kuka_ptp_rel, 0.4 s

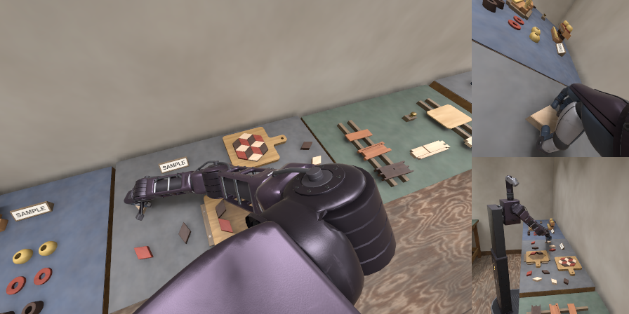R joints 41 1 -71 55 30 -38 17, 512 120 14, 0 1 -100, 75 66 1, 21, tips 13 15 91, 14 61 91, 5 37 61, -8 34 54, -18 33 49. Torso joints 856. Base. Head -40 57. Camera 104 -46 704, 41 -35 -84, -64 -77 0

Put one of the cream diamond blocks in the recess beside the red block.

PTP_REL {A1 -0.26, A2 3.99, A3 0.07, A4 8.48, A5 0.20, A6 -4.01, A7 0.50}
GRIP(6.3)
SET_thumb({thumb_x 0.2, thumb_y 4.5, thumb_z -0.9})
SET_index({index_x 0.7, index_y -3.1, index_z -0.4})
SET_middle({middle_x 0.0, middle_y 0.1, middle_z -3.2})
SET_ring({ring_x 0.0, ring_y 0.0, ring_z -1.6})
SET_little({little_x 0.3, little_y 0.6, little_z -2.0})
